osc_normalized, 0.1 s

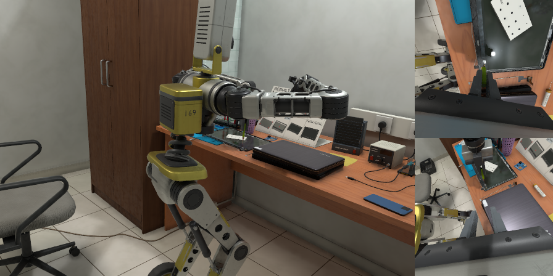R 379 -55 996, 0 71 -71, 100 0 0, 30. L 389 205 862, -1 3 -100, 100 -9 -1, 10. Base. Camera -632 -1185 1320, 48 83 -29, 87 -49 4

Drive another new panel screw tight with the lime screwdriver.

[0.000, 0.000, 0.000, 0.000, 0.000, 0.000, 0.46, -0.002, 0.000, -0.005, -0.008, -0.004, 0.069, 1.00, 0.000, 0.000, 0.000]
